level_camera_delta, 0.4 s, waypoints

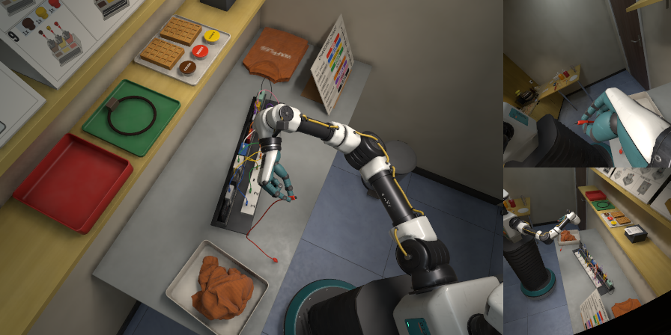R 121 845 337, 65 42 -63, -71 6 -70, 0, tips 8 38 123, 17 53 125, 7 45 63, -10 43 56, -22 42 51. Base. Camera 1352, 2 89 45, 100 -2 0

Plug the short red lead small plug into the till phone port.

R489561555521503512500t504516494i502485493m500500500r500500499l500500500 B500500500
